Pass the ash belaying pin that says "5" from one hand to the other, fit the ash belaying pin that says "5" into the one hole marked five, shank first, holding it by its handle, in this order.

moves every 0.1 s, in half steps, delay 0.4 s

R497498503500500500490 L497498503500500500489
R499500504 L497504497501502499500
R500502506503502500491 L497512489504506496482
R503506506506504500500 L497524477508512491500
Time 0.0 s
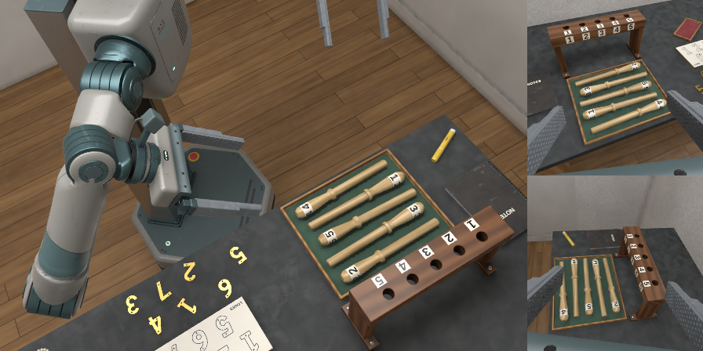C559 R475692360578560518523499403128e381722324 L532726467510562422404486477128e515741581

R507510507510504501490 L495536465512520487489
R509514508513506501500 L496550452517526483500
R510518510516508501491 L496562441519530480489
R512520511517508502500 L494568434521534475500
R513522512518508501490 L496572432522536474488
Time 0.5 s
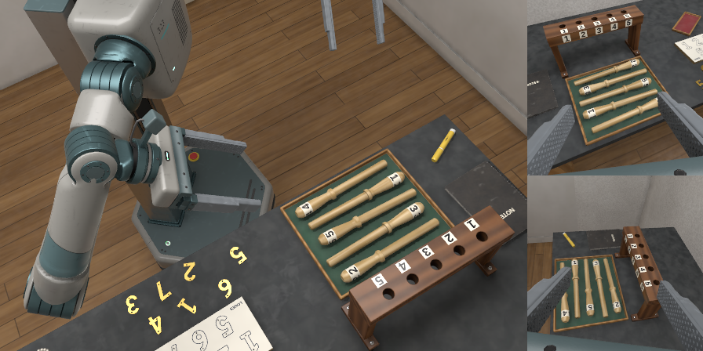C559 R475693360578560518522500402099e382722324 L532728465508564424402490481094e515741580

R513520512518508501500 L494572431523536473500
R513520512518510501490 L494572431525536474489
R513520512518510501500 L494572431525536474500
R513522512518510501500 L496572432525536474500
R514522511517510502500 L496572432522536474500
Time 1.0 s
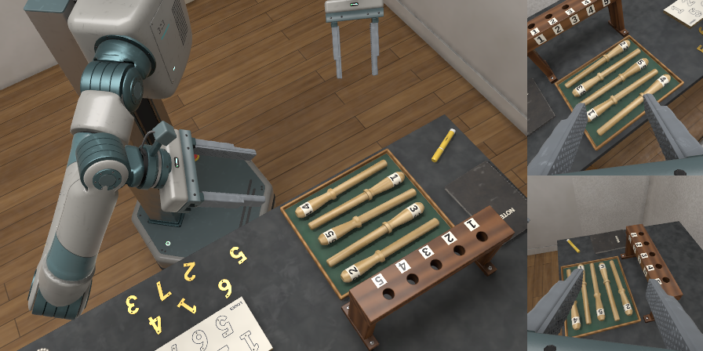C559 R478697362578558521517512402080e382725324 L532741452502573432400506503071e519741568

R514522511517508502500 L497572434522536474500
R513520512518508501500 L497572434522536474500
R513522512518508501500 L499572432525536474500
R513520512518510501500 L499570432525536474500
R514520511518510501500 L500568431523536473500
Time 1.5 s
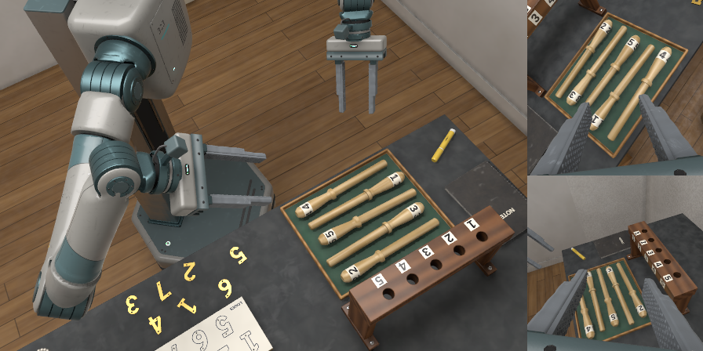C559 R481702363579557522510524403070e381730325 L531756437501584445407520530060e521739551

R512520511518510501500 L499570432522536474500
R513522512518508501500 L500570434522536474500
R513522512517508502500 L501568432522536474500
R514522511517508502500 L501568432523536473500
R512518511516508501500 L500564436522534474500
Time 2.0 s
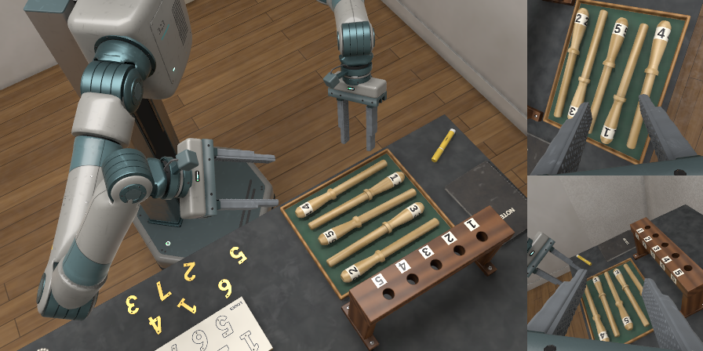C559 R484707365580555525503537407070e381734326 L531771423504591460422528556060e522736533

R510516510514508500500 L500556445519530477500
R509512508511506500500 L500542456514522483500
R506508508508504500500 L499528469510516487500
L500516483505510491500
R500500506503502500500 L500508492
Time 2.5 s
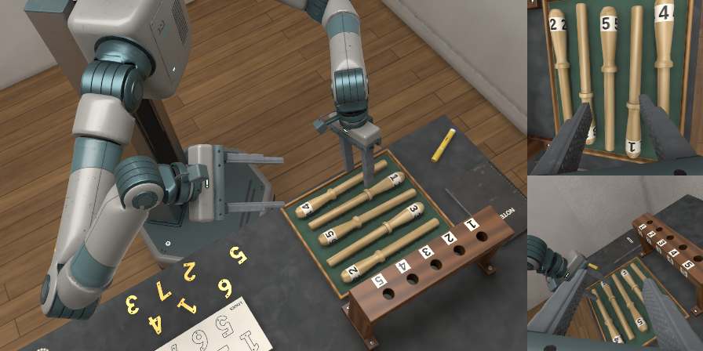C559 R488711367581553526498548412070e381738327 L532786409511596473444529578060e518733514

L499502499
hold
L497498503500500500500
hold
hold
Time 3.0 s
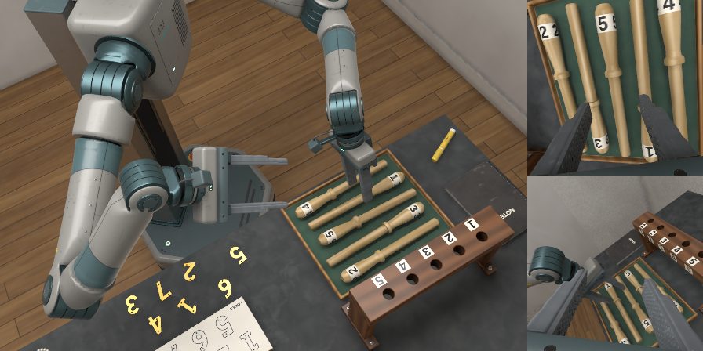C559 R489713368581551527495552415070e381740328 L532791404516596477454527584060e514732504

hold
R497496503 L497496503
R496496504
hold
L499496504
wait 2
L500512500500500500496e493512490
L501528496500500500489e488522486
L505554489
L510572484500500500492
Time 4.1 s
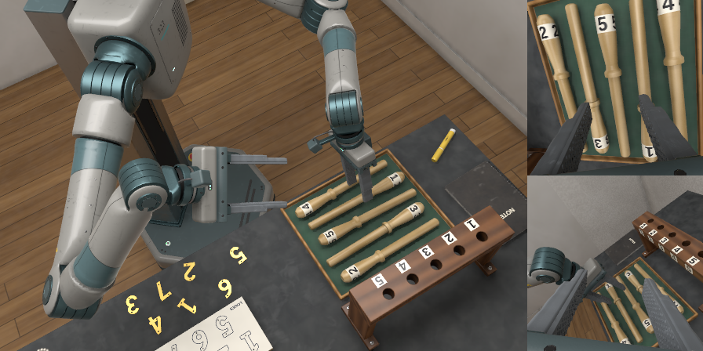C559 R489713368582551527495552415070e381740328 L532791404516596477454527584060e514732504

R499496504 L515592481
L517600480499500499493
L514594480
L512580484
L508556489
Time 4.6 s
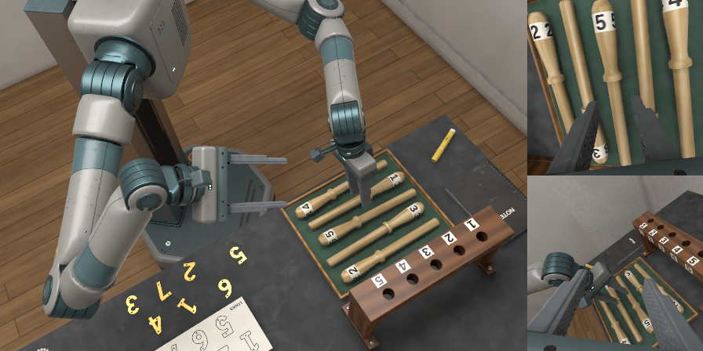C559 R489713368581551527495552415070e381740328 L533800402515596478454527585041e512736502

L504536493
L501518499
L499508499500500500497
hold
L499498501500500500469
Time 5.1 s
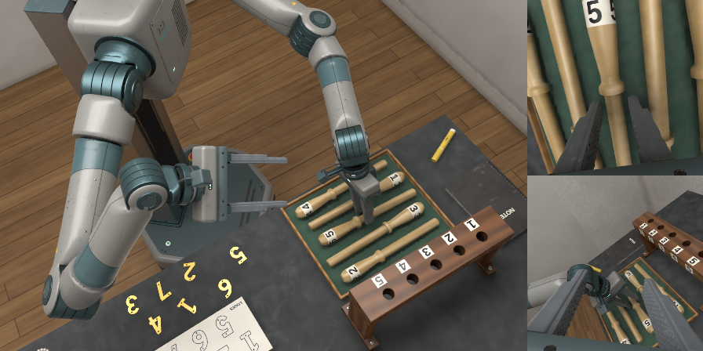C559 R489713368581551527495552415070e381740328 L536817398516596478454527585034e507743496

hold
hold
hold
hold
hold
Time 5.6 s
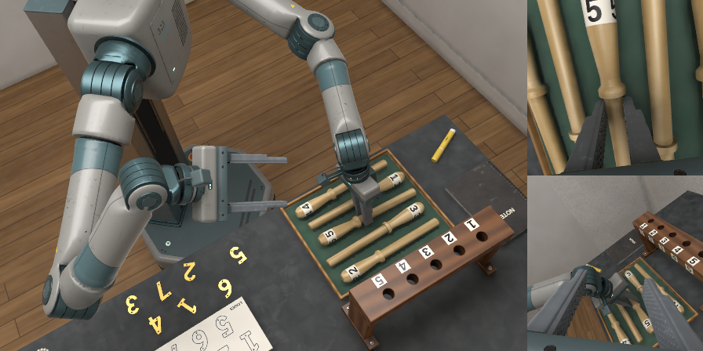C559 R489713368581551527495552415070e381740328 L536819397516596478454527585021e506744495

R499500504503502500500 L497480503
R502504504 L497462503
R504508507507504501500 L499434501
R507512507510506501500 L496410502499498504500
R510516510516508501500e492514506 L489388500495492511500e519456507
R512520511516508501500 L480376500491484519500e519458509
R513522512518508501500 L473374499485478527500
R514522511518510501500 L469378498481472532500
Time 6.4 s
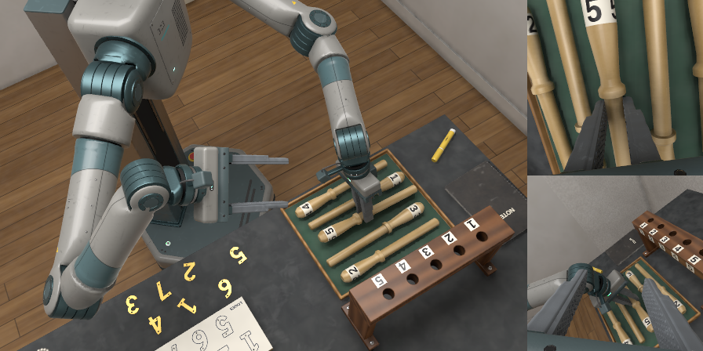C559 R489714368582551527494554416070e381741328 L536813397516596477454527584021e507742496

R514522511520510502500 L467384496481470534500
R514522511520510502500 L467386496480470536500
R514522511518510501500 L467386496480470536500
R514522511518510501500 L466384495480470536500
R514522511518510501500 L466384495480470536500
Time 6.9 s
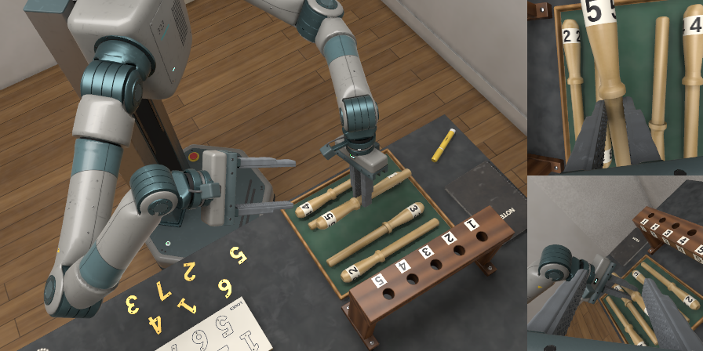C559 R492718370583548528488564424070e380744329 L532789397505595470439526575021e511734499

R513522512518508501500 L469386495480470536500
R512520511516508501500 L470398496482474533500e506494511
R510516510514506503500 L474412498485478527500e503498506
R507510507510506501500 L482434499489484520500
R504506504507504501500 L487452499492488514500
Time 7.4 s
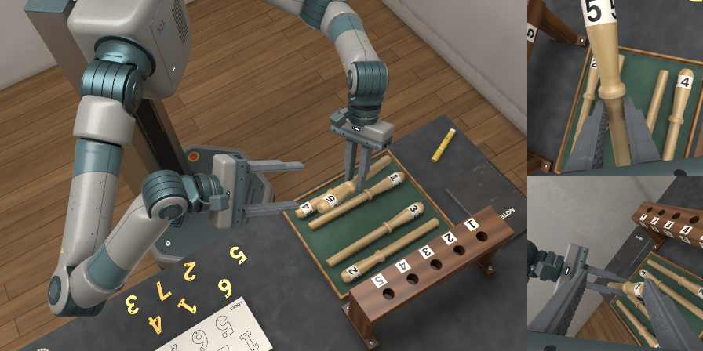C559 R496723372584546529483573434070e380748331 L526766395489590457419518557021e515730504

L492470500495492509500
hold
R500498503
hold
hold
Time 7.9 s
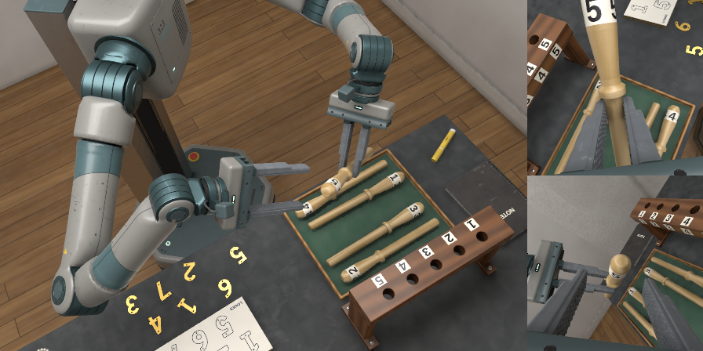C559 R498726373585544529479578441070e380751332 L522752394482583447411508544021e516729506

hold
R510504507
R526512514501500499493
R549524522
R566534527501502499493
R573536528
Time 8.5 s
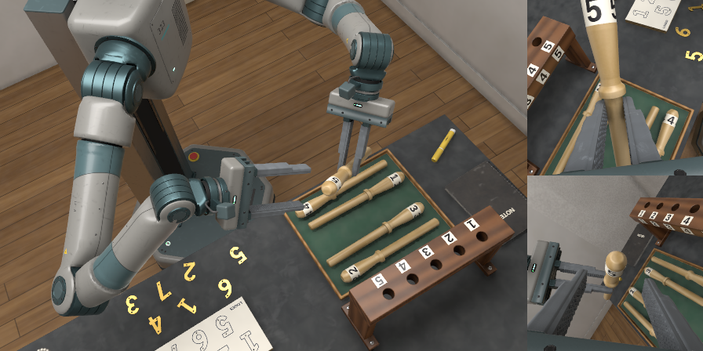C559 R498726373585544529479578442070e380751332 L522751394481582446410507543021e516729506

R568536527500500500493
R554526521e534474485
R539518515e524484490
R520508511e515492495
Re510498498
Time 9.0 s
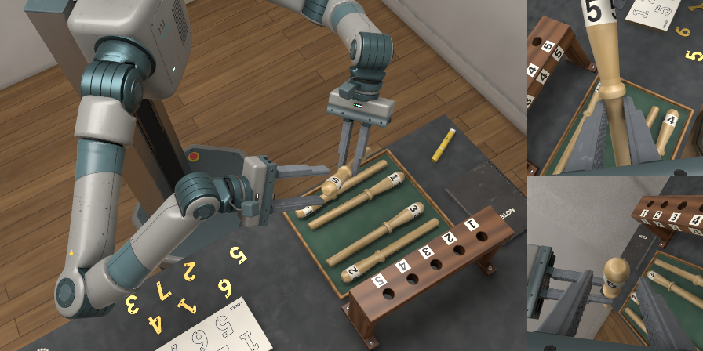C559 R509732377585544529479579442049e384748330 L522751394482582446410508543021e516729506

R502500504
R500498503499502499460
R499498501499502499460
R497498503500500500460
R497498503500500500490
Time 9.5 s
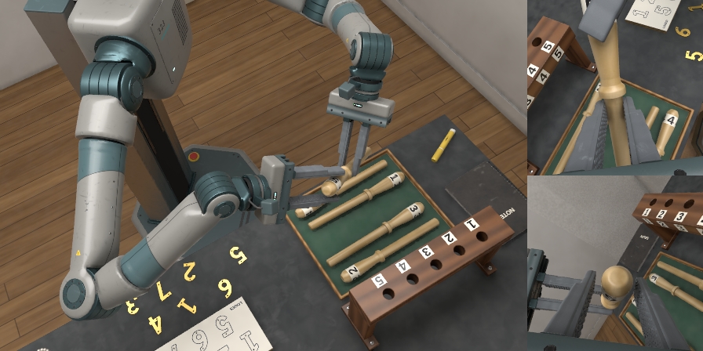C559 R516736379585544530479579442049e389744328 L522751394481582446410508543021e516729506

R497496503500500500490
R497496503500500500490
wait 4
L497498503500500500529
hold
hold
hold
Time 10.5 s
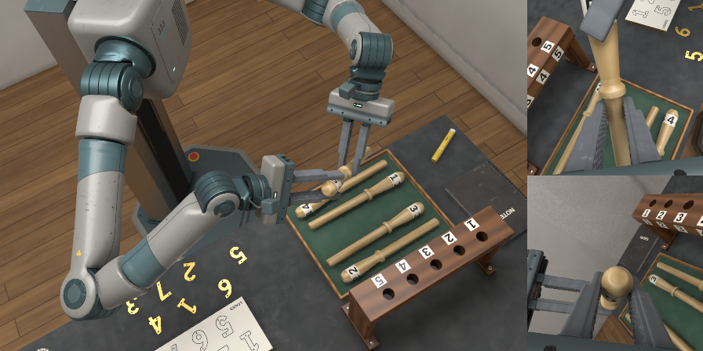C559 R516736379585544529479579442031e389744328 L522751394481582447410507543021e516729506

L499492507499500499510
L503480514
R501494499497500500500 L508462527
R505488491493498502500 L511444538
R512478479487498505500 L514430546
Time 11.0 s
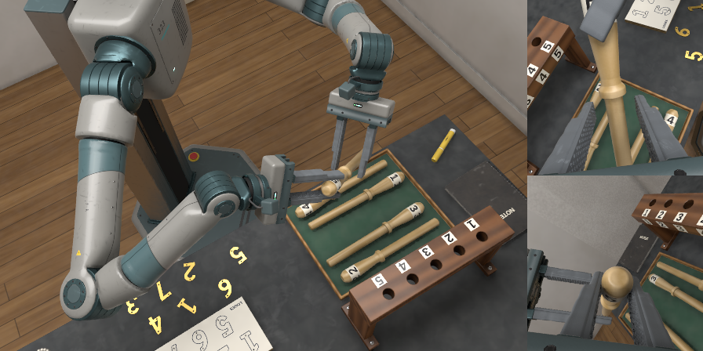C559 R516736379585544529479579442031e389744328 L522751394481582447410507543050e516729506

R519466466480496509500 L515422553
R523458453476498510500e541418478 L514422552
R526454447475498512500e559452487 L511436544
R524452446475498512500e576492498 L508450532
R527450446472496512500e598516508 L506460525
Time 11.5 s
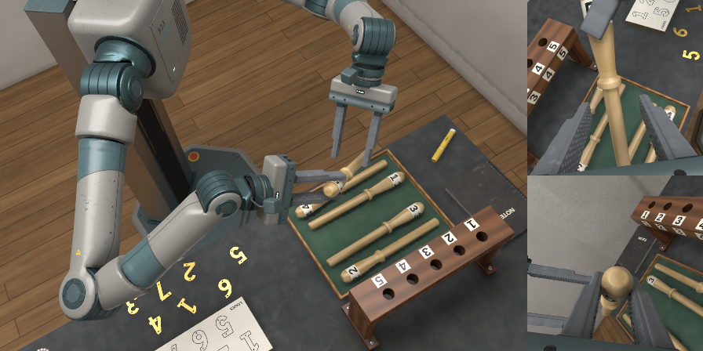C559 R517735377584546528479577440031e390741327 L524743399482582446410508543060e518725510

R533446440468496513500e623522516 L505468521
R537440436466494515500e633512520 L503474520
R539434430462494516500e633484520 L502482516
R542430424461494518500
R542426418457494519500
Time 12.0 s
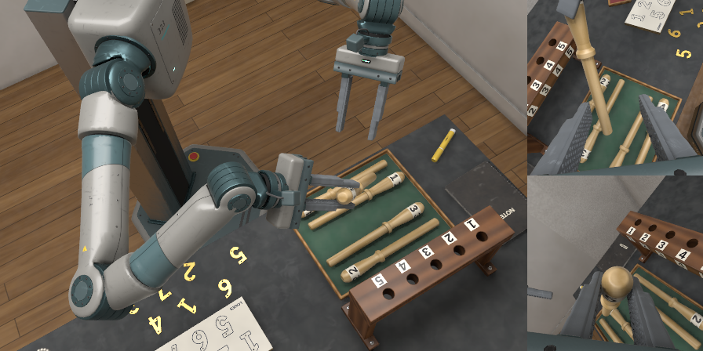C559 R522727367579557521474563427031e402732324 L526731407482582446410508543060e521718515

R543424414457494519500
R545422413454494519500
R543422411454494519500e578402519
R539440419458496518500e558414517
R531466430465496514500
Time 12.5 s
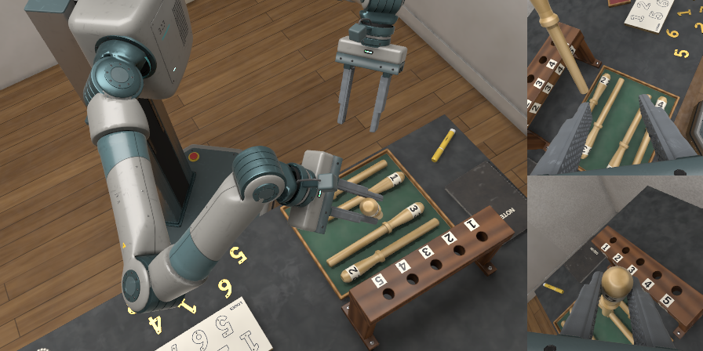C559 R531715352571570508472539412031e427728328 L527728409482582446410508543060e521717516

R522494451475498509500
R512516473
R505520489
R500514497
hold
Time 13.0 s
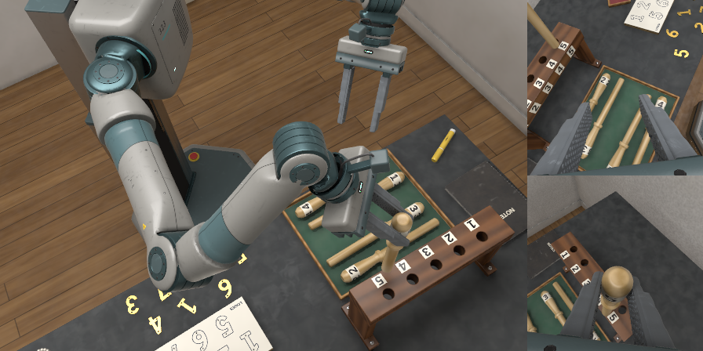C559 R540702335560579489473508404031e442711331 L527728409482582446410508543060e521717516

hold
hold
R499506504499500499500
R500514503497500500500
R499520501
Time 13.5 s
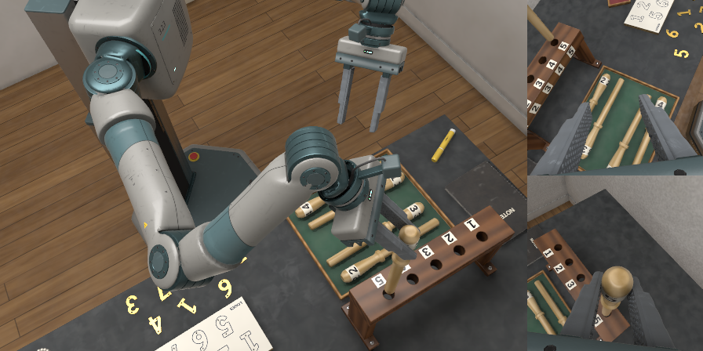C559 R541705331559579484473501404031e442711332 L527728409482582446410508543060e521717516

R497520503
R497520503
R499520504
R499520504
R497524503
